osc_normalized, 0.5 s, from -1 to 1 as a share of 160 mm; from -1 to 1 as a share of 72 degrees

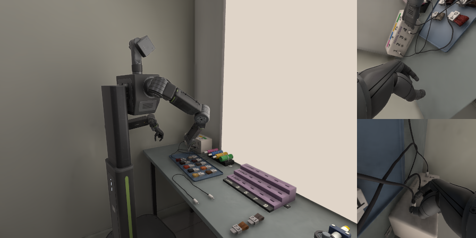R 525 -35 55, 77 -11 -62, 13 99 -1, 6, tips 11 27 104, 16 53 107, 5 38 53, -9 36 47, -18 35 43. L 283 162 120, -11 33 -94, -95 24 20, 14, tips 13 -20 105, 13 -58 105, 6 -37 63, -9 -34 55, -18 -33 49. Base. Camera -474 -1055 574, 61 77 -19, 78 -63 -2

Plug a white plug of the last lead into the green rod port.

[-0.083, -0.414, 0.326, 0.007, 0.023, -0.125, 0.75, 0.006, -0.016, -0.001, -0.020, 0.009, -0.012, 0.000, -0.008, 0.053, 0.001, -0.012, 0.047, 0.007, -0.018, 0.035, 0.000, 0.000, 0.000, 0.000, 0.000, 0.000, 0.66, 0.000, 0.000, 0.000, 0.000, 0.000, 0.000, 0.000, 0.000, 0.000, 0.000, 0.000, 0.000, 0.000, 0.000, 0.000, 0.000, 0.000, 0.000]
